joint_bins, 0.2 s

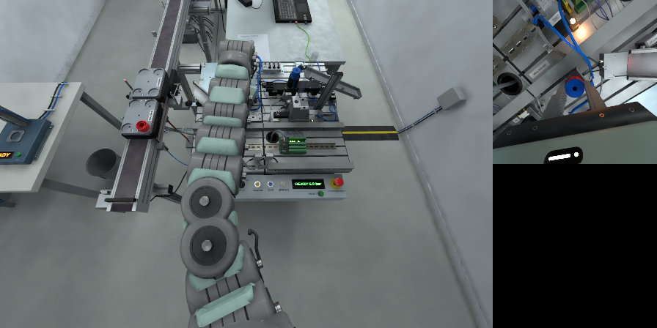R joints -22 31 14 1 -1 -31 18, 791 11 852, 0 0 -100, 42 91 0, 39. Torso joints 193. Base. Camera 276 -1 1495, 36 0 -93, -1 -100 0

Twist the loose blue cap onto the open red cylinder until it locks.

127 128 129 128 128 129 148 67 128 128 128 128
